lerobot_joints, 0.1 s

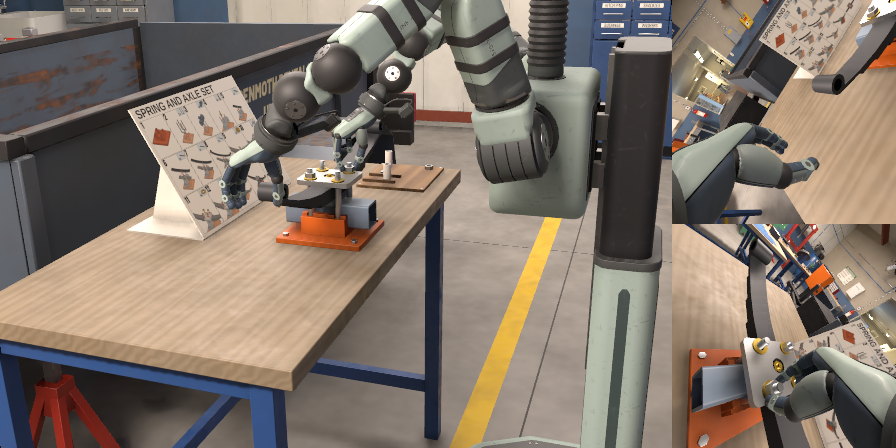R joints 128 35 70 127 52 7 -31, 439 -49 940, 3 2 -100, 81 58 4, 7, tips 12 25 104, 14 53 105, 5 37 53, -9 36 47. L joints 168 10 -44 116 -36 -22 -37, 433 380 998, 0 0 -100, -97 25 0, 40, tips 37 -22 103, 17 -75 105, 6 -75 107, -11 -74 102. Torso joints 634. Base. Camera -108 1451 1388, 34 -88 -34, -94 -35 -3
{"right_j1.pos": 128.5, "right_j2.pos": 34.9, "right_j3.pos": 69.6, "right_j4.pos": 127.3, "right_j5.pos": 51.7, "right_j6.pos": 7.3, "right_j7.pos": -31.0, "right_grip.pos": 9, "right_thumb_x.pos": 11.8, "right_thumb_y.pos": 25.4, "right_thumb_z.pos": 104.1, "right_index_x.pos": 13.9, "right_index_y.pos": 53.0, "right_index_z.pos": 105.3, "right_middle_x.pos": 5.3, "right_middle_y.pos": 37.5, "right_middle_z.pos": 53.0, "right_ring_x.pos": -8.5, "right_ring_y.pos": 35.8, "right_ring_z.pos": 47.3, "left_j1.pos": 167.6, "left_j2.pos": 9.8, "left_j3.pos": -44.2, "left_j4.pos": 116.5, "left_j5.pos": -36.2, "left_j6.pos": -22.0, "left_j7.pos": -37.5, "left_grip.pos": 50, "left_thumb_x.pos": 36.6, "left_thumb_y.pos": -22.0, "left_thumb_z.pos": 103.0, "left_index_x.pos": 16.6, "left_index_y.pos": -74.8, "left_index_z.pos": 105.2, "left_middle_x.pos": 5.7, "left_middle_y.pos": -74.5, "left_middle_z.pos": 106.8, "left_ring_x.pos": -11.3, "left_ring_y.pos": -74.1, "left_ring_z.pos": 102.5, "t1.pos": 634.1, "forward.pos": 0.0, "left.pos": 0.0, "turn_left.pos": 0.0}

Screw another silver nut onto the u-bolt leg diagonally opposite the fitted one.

{"right_j1.pos": 128.4, "right_j2.pos": 35.7, "right_j3.pos": 69.6, "right_j4.pos": 126.7, "right_j5.pos": 50.6, "right_j6.pos": 5.4, "right_j7.pos": -34.5, "right_grip.pos": 9, "right_thumb_x.pos": 11.0, "right_thumb_y.pos": 25.4, "right_thumb_z.pos": 104.0, "right_index_x.pos": 14.7, "right_index_y.pos": 53.0, "right_index_z.pos": 105.1, "right_middle_x.pos": 5.3, "right_middle_y.pos": 36.6, "right_middle_z.pos": 54.2, "right_ring_x.pos": -8.5, "right_ring_y.pos": 34.9, "right_ring_z.pos": 48.3, "left_j1.pos": 167.6, "left_j2.pos": 9.8, "left_j3.pos": -44.2, "left_j4.pos": 116.5, "left_j5.pos": -36.2, "left_j6.pos": -22.0, "left_j7.pos": -37.5, "left_grip.pos": 50, "left_thumb_x.pos": 36.7, "left_thumb_y.pos": -21.9, "left_thumb_z.pos": 102.9, "left_index_x.pos": 16.2, "left_index_y.pos": -74.0, "left_index_z.pos": 105.1, "left_middle_x.pos": 6.0, "left_middle_y.pos": -73.6, "left_middle_z.pos": 106.6, "left_ring_x.pos": -11.2, "left_ring_y.pos": -74.7, "left_ring_z.pos": 102.5, "t1.pos": 634.1, "forward.pos": 0.0, "left.pos": 0.2, "turn_left.pos": 0.0}
